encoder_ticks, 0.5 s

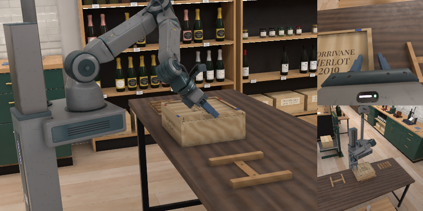R joints 2 59 -70 132 -61 -77 -127, 403 -352 934, 66 -18 -73, -27 -96 0, 45. Torso joints 552. Base. Camera -413 -1408 1306, 48 84 -25, 86 -50 -5
2071,2720,1254,3550,1353,1173,607,45,552,0,0,2048

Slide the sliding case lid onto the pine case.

2043,2667,1198,3550,1286,1189,645,45,552,0,0,2048
